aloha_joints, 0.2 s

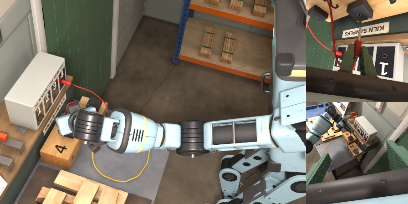R joints 106 48 -31 123 -86 87 8, 394 -159 565, 60 63 -50, 80 -49 34, 110. L joints 64 -9 27 71 19 -93 117, 676 201 167, 49 -58 -65, 77 64 1, 13. Torso joints 484. Base. Camera 379 927 1132, 5 -66 -75, -98 -19 11
[1.124, -0.151, 0.466, 1.241, 0.332, -1.620, 2.042, 0.12, 1.855, 0.846, -0.541, 2.155, -1.509, 1.523, 0.145, 1.00, 0.484, 0.000, 0.000, 0.000]

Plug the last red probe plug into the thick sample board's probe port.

[1.153, -0.140, 0.470, 1.168, 0.326, -1.583, 2.045, 0.00, 1.855, 0.847, -0.540, 2.155, -1.508, 1.523, 0.145, 1.00, 0.484, 0.000, 0.000, 0.000]
